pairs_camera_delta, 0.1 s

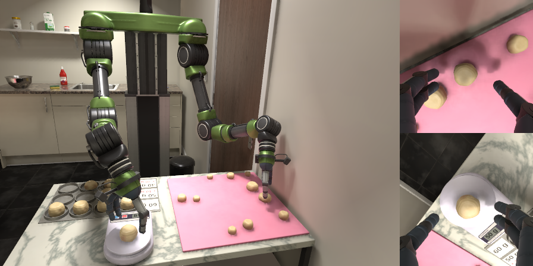R -200 244 698, -4 95 32, -85 -20 49, 88, tips 0 -53 145, 12 52 147, -12 52 146. L 256 210 968, 6 96 29, -30 29 -91, 87, tips 0 53 146, 12 -51 147, -12 -52 146. Base. Camera 563, 4 -95 -32

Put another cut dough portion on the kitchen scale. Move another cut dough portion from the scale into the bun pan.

R: position x=-1 y=+10 z=+4 rotation rx=+0.0 ry=+0.5 rz=+0.2 grip=-10 thumb thumb_x=+0 thumb_y=+9 thumb_z=+0 index index_x=+0 index_y=-8 index_z=+0 middle middle_x=+0 middle_y=-9 middle_z=+0 | L: position x=+1 y=+12 z=+4 grip=-10 thumb thumb_x=+0 thumb_y=-8 thumb_z=+0 index index_x=+0 index_y=+8 index_z=+0 middle middle_x=+0 middle_y=+9 middle_z=+0 | base forward=+0 left=+0 turn_left=+0.0
